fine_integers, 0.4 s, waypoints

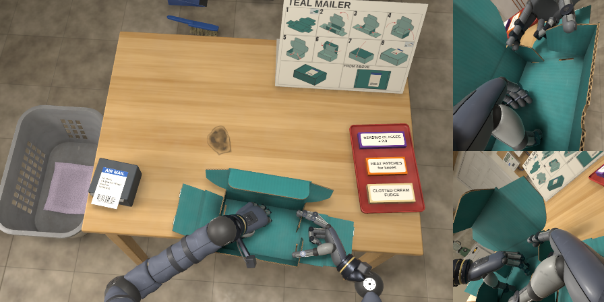R 410 -162 826, 12 99 -11, 99 -13 -3, 96, tips 15 -11 123, 24 105 125, 8 105 125, -10 41 66, -22 39 59. L 436 -43 757, 3 1 -100, -61 79 -1, 50, tips 14 -13 124, 21 -77 125, 4 -79 125, -12 -82 121, -28 -84 109. Base. Camera 95 11 2124, 39 3 -92, 5 -100 -1
40999,-16241,82588,-13942,-11991,-12242,9600,1498,-1107,12322,2397,10478,12459,792,10457,12523,-978,4055,6606,-2161,3868,5942,43647,-4335,75729,-10100,29367,27,5000,1388,-1293,12398,2065,-7680,12507,376,-7908,12504,-1245,-8225,12149,-2759,-8432,10936,0,0,0

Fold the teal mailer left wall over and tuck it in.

41146,-15850,81193,-13423,-12957,-13235,9600,1503,-1119,12319,2392,10497,12452,540,10489,12520,-979,4053,6608,-2118,3929,5909,43752,-4234,74608,-10100,29363,-99,5035,1486,-1546,12395,2064,-7987,12504,374,-8104,12484,-1247,-8211,12147,-2758,-8435,10934,8,-1,-4
